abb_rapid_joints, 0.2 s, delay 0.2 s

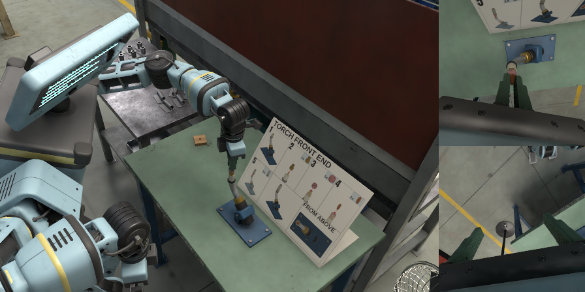R joints 54 118 -19 135 117 -84 31, 278 -414 285, 0 0 -100, 0 100 0, 110. L joints 125 -2 -99 58 -75 88 65, 562 -42 225, 0 -1 -100, 10 -100 1, 9. Torso joints 438. Base. Camera 380 -843 1090, 13 71 -69, 99 -17 0
T_ROB_R: MoveAbsJ [54.4,117.9,-18.9,134.9,117.3,-83.8,31.4], vmax, fine, tool0;
T_ROB_R: g_MoveTo 110.0;
T_ROB_L: MoveAbsJ [124.8,-2.3,-99.2,58.3,-74.9,87.5,64.9], vmax, fine, tool0;
T_ROB_L: g_MoveTo 8.6;
Set_torso [437.8];
Set_base [0.0,0.0,0.0];

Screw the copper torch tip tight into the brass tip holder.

T_ROB_L: MoveAbsJ [123.2,-2.0,-96.2,58.6,-78.1,89.2,16.5], vmax, fine, tool0;
T_ROB_L: g_MoveTo 0.0;
Set_base [0.0,0.2,0.0];
